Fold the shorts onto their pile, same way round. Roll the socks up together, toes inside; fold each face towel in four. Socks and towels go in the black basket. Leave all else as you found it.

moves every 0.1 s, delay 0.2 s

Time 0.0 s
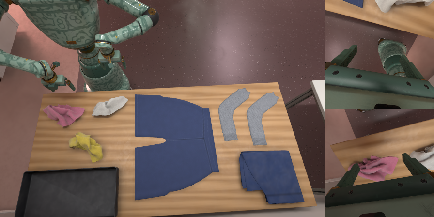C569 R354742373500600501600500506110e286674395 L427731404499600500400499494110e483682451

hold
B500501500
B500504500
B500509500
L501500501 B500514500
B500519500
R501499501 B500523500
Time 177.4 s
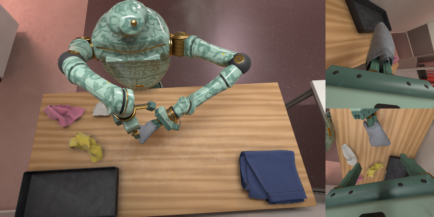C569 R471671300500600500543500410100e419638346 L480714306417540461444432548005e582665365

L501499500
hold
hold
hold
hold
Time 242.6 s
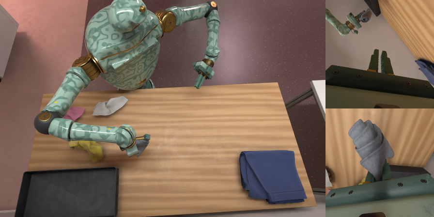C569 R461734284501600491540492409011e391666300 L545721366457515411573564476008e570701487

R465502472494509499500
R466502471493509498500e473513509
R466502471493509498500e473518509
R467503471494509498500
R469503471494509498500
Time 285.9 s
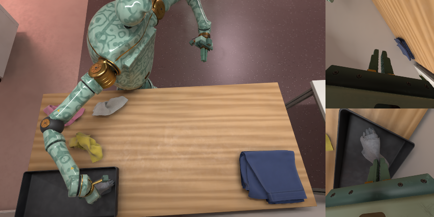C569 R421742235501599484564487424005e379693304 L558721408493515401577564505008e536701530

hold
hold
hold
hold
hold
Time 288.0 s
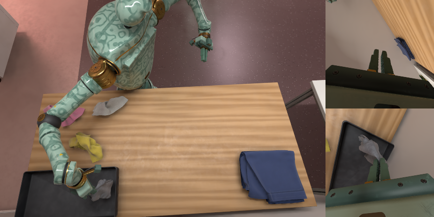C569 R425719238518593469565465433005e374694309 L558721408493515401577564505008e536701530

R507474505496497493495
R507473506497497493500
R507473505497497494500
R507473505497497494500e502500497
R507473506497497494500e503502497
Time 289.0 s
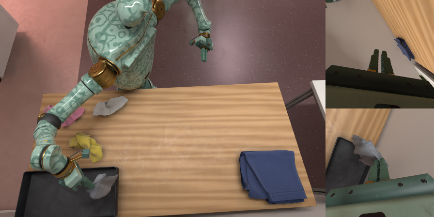C569 R433690244542582461561442446004e375693308 L558721408493515401577564505008e536701530

R502492502
hold
hold
hold
R499500500
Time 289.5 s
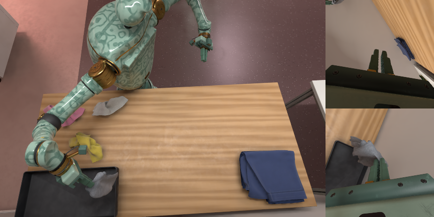C569 R435685245546579460559439448004e375692307 L558721408493515401577564505008e536701530

hold
hold
hold
hold
hold
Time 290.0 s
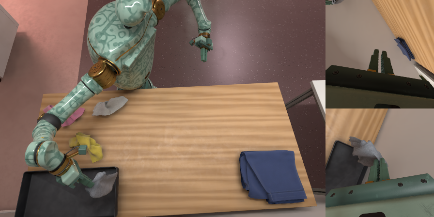C569 R434685245546579460559439448004e375693307 L558721408493515401577564505008e536701530

hold
hold
L500500500500500497500
L500501500500501493500
L501502499501502490500
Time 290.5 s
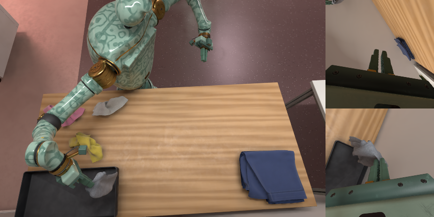C569 R434685245546579460559439448004e375693307 L558721408493515401577564505008e536701530

L502504498501502486500
L502504498501502482500
L502505498501503478500
L503505498502504473500
L505506497502505470500e504500497
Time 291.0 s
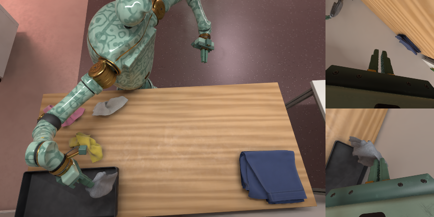C569 R434685245546579460559439448004e375693307 L559723408494518402591542503008e536702529

L506506496502505466500
L506506496502506463500
L507506496503507459500
L509506495503508455500e505502494
L510505494504509452500
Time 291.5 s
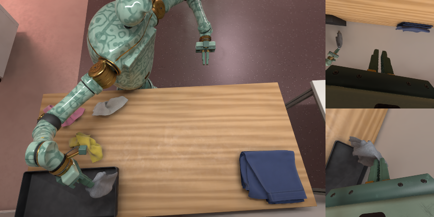C569 R434685245546579460559439448004e375693307 L562726405498524403598482493008e538704527

L510503493504510449500
L511502492504510446500e507502493
L512500492505511444500e508501491
L513498491506512441500e508501491
L513496490506512438500e508501491
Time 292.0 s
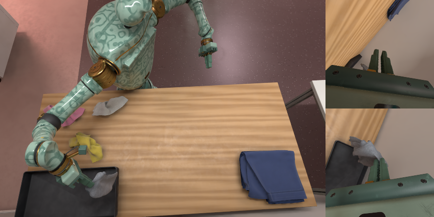C569 R434685245546579460559439448004e375692307 L567728401507528404540411477008e541706524

L512493489507513436500e508501491
L512491488508513433500e508501490
L511489487508513432500e508501490
L509486487509513430500e509499489
L507484486510513429500
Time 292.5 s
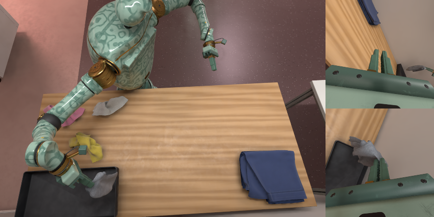C569 R434685245546579460559439448004e375692307 L574725395518525405429436470008e546706519

L505482485510513428500
L502481484510512426500
L499481483509512425500
L496480483509511424500
L494481484509510424500
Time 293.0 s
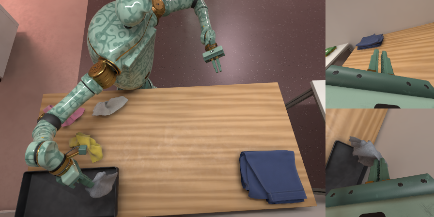C569 R434685245546579460559439448004e375693307 L576716387522513403422562491008e551706512

L491481484509509424500
L489482484508509423500
L487484484507508424500
L485486485507508424500
L484488486506507425500
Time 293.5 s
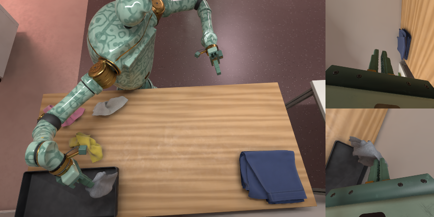C569 R434685245546579460559439448004e375693307 L572706378514502401550586508008e555703505

L484490487504507426500
L484492487503507427500
L485494488503507430500
L485496490502506432500
L487498491501506434500
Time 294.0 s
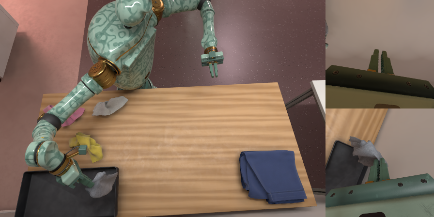C569 R434685245546579460559439448004e375693307 L564701370501499400594466501008e559698499

L488499491500507436500e504488490
L490500492500507439500e504488490
L490500493499507441500e502490491
L492501494499506445500e504489492
L493501494499506448500
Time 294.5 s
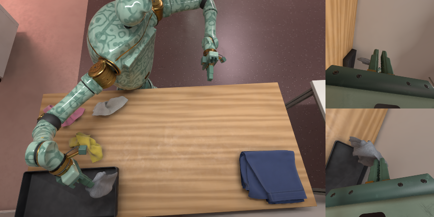C569 R434685245546579460559439448004e375692307 L558701366491504400513401495008e562691493

L494502495499506452500
L496502495499506456500
L497501496499506460500
L498501497499505464500
L499501498499504468500
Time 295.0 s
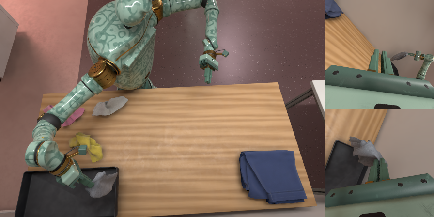C569 R434685245546579460559439448004e375692307 L555702362487512402422437503008e563686489

L499500498499504473500
L499500498499504477500
L499500498499503481500
L499501499499502485500
L500500500499502490500
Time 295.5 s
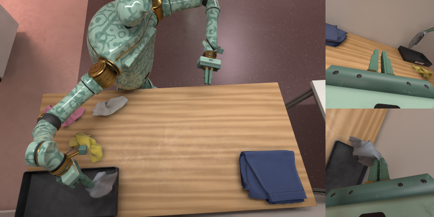C569 R434685245546579460559439448004e375692307 L554703361487517402402485511008e564682487

L500500500500501495500
hold
hold
L500499501500500500500
hold
hold
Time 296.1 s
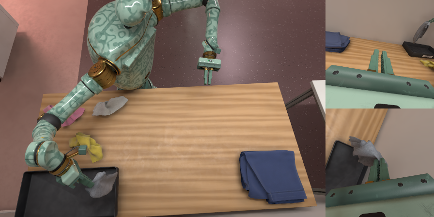C569 R434685245546579460559439448004e375692307 L554703360487518402401498513008e564681486

hold
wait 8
R507497502
R515495504499499499500
R524493507 L500500500
R529491509e512496488
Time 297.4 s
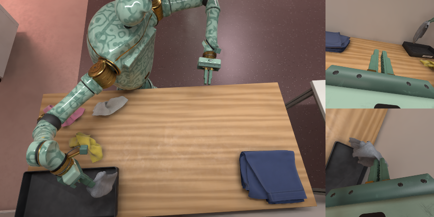C569 R436685245546579460559439448004e376692307 L554703361487518402401498513008e564681486

R531491510e515495487
R530491510500499499500
R530491510
R530491511499499499500
R530491512
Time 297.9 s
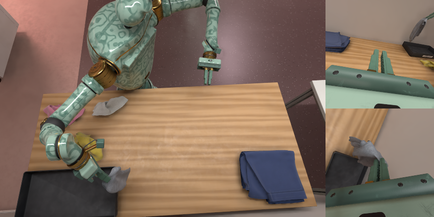C569 R450681250547579460559438449004e382689301 L554703360487518402401498513008e564681486

R530491512499499499500
R529491512
R528491512
R528491513
R528492514500499499500
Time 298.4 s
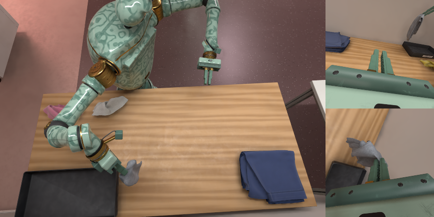C569 R468676256548578459559437450004e391684296 L554703360487518402401498513008e564681486

R529492514
R528492514499499499500
R528491514
R527491514499499499500
R527492515e520488496
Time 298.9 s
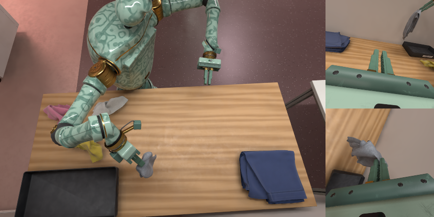C569 R483672264549577460560437451004e402679291 L554703360487518402401498513008e564681486

R527492515e519487497
R527492516500499499500
R526492516
R525492516499499499500
R526492517
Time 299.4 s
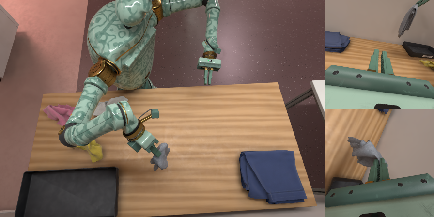C569 R497669271550577460560436451004e413672289 L554703360487518402401498513008e564681486

R526493518
R526493518500499499500
R525492518
R524492519499499499500
R524493520499499499500
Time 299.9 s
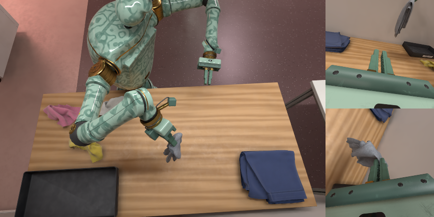C569 R512665281551576460560435453004e426667289 L554703360487518402401498513008e564681486

R525493521
R525493521500499499500
R524493522499499499500 L500499500500500500516
R523493523499499499500 L499499500
R523493522 L499499501500500500516
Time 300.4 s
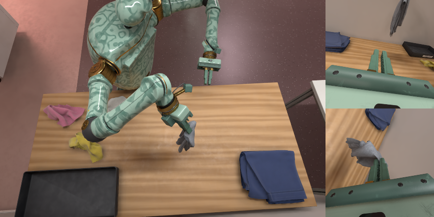C569 R524662290552576460560435453004e439661292 L554703360487518402401498513008e564681486

R523492523500499499500
R523493524 L500500501500500500515
R522493524499499499500
R522493524499499499500
R522493525e519486516 L499499500
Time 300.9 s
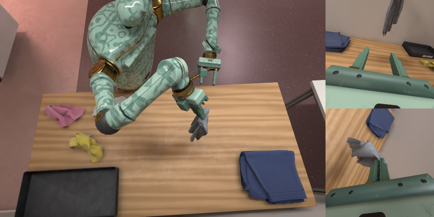C569 R538658304552575460560434454004e452655297 L554703361487518402401498513054e564681486

R521494524500499499500e517486516
R516494519
R511497514500499499500
R506498507
hold
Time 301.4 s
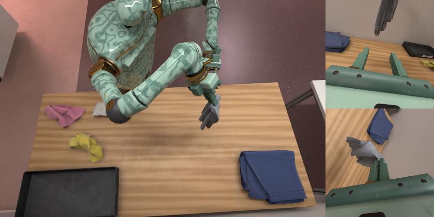C569 R548655316553575460560433455004e462649305 L554703361487518402401498513054e564681486

hold
hold
hold
hold
hold
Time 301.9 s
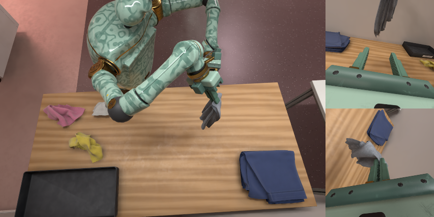C569 R549655317554574461560433456004e464648306 L554703360487518402401498513054e564681486

R498499500 L500500501
hold
R499499501
hold
hold
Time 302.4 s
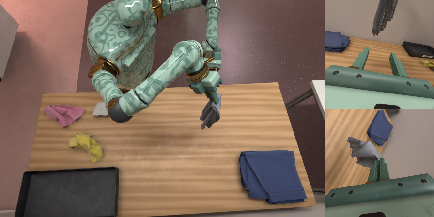C569 R549655316554574461560433456004e464648306 L554703361487518402401498513054e564681486

hold
hold
hold
hold
hold
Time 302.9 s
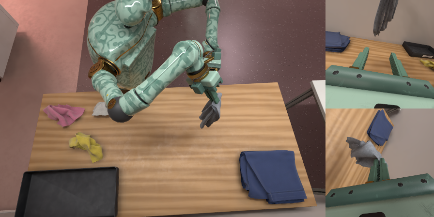C569 R549655317554574461560433456004e464648306 L554703361487518402401498513054e564681486

hold
hold
hold
hold
hold
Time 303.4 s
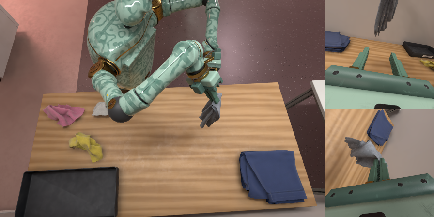C569 R549655317554574461560433456004e464648306 L554703361487518402401498513054e564681486

hold
hold
hold
hold
hold
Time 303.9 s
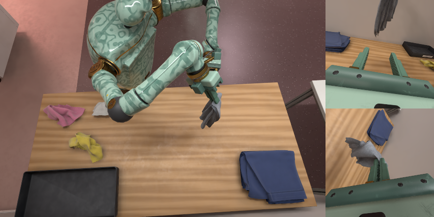C569 R549655317554574461560433456004e464648306 L554703361487518402401498513054e564681486

hold
hold
hold
hold
hold
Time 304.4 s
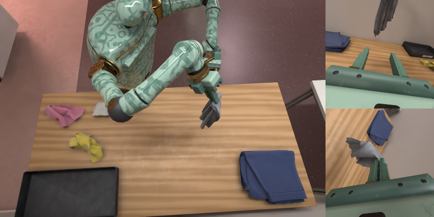C569 R549655317554574461560433456004e464648306 L554703361487518402401498513054e564681486

hold
hold
hold
hold
hold
hold
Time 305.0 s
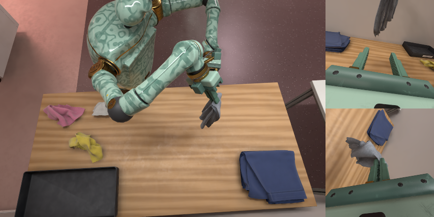C569 R549655317554574461560433456004e464648306 L554703361487518402401498513054e564681486

hold
R499498504
R499497508
R499496512
R499496514
R499496515
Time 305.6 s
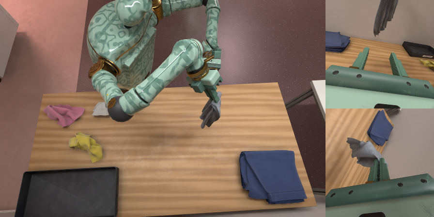C569 R549654318554574461560433456004e464648307 L554703361487518402401498513054e564681486

R500496515
R500496515
R499495515
R499495516
R499496516
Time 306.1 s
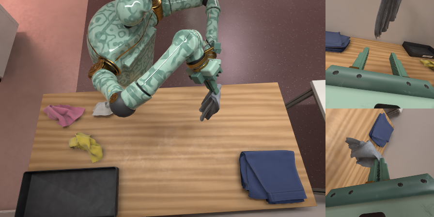C569 R549653326554574461560433456004e466645310 L554703361487518402401498513054e564681486

R500496515
R500496515
R499496515
R499496515
R499496512
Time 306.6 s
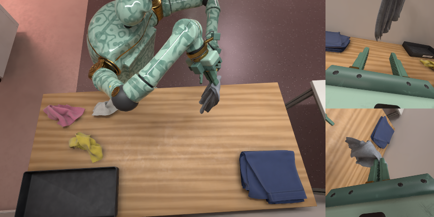C569 R549651334554574461560433456004e468641315 L554703361487518402401498513054e564681486

R499497508
R499498504
hold
hold
hold
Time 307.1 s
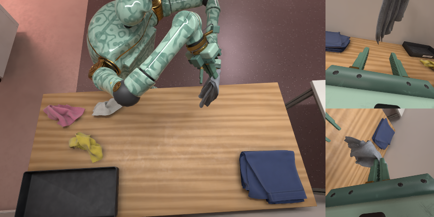C569 R549649339554574461560433456004e470639318 L554703361487518402401498513054e564681486

hold
hold
hold
hold
R500500500
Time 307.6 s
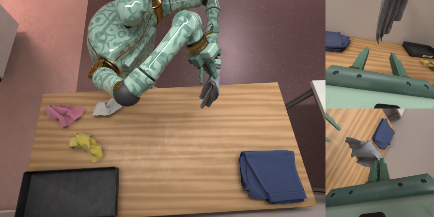C569 R549649339554574461560433456004e470639318 L554703361487518402401498513054e564681486

hold
hold
hold
hold
hold
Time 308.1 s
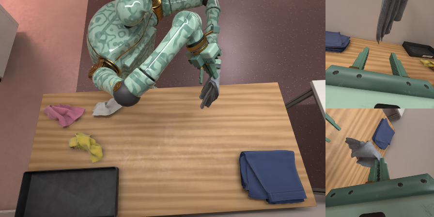C569 R549649339554574461560433456004e470639318 L554703361487518402401498513054e564681486

hold
hold
hold
hold
hold
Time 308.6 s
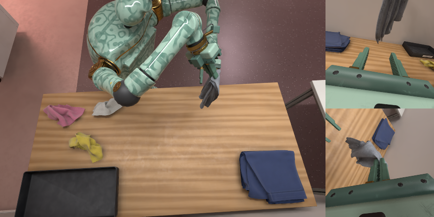C569 R549649339554574461560433456004e470639318 L554703361487518402401498513054e564681486

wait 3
R499499503
R500499507
R501499511
R501499513
R501499514
